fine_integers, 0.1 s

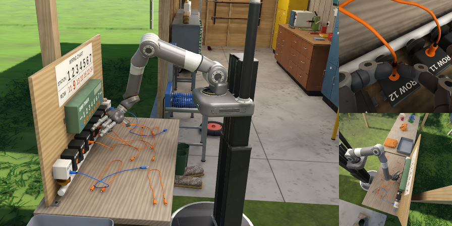R 692 -93 128, 65 33 -68, 19 80 57, 6, tips 0 -17 159, 30 93 177, 0 12 161, -30 94 177. Base. Camera 589 1739 1005, -15 -91 -38, -99 15 3
69208,-9254,12751,5143,23668,6622,560,0,-1681,15884,3034,9315,17707,0,1209,16122,-3034,9356,17692,0,0,0

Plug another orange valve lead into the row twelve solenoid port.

70509,-9582,12865,5156,23665,6608,0,0,-521,15184,3034,9335,17703,0,-637,14965,-3034,9272,17718,-5,0,-1
